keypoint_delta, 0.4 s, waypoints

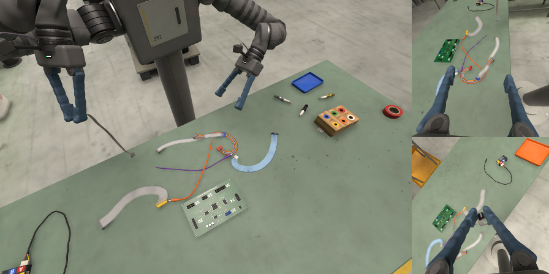R -360 347 317, -9 84 -54, -95 9 30, 14. L 39 538 530, -55 63 -55, -48 29 82, 124. Camera 692, -7 83 56, 100 9 0

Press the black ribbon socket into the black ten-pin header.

R500500499495501503505499500 L500500500
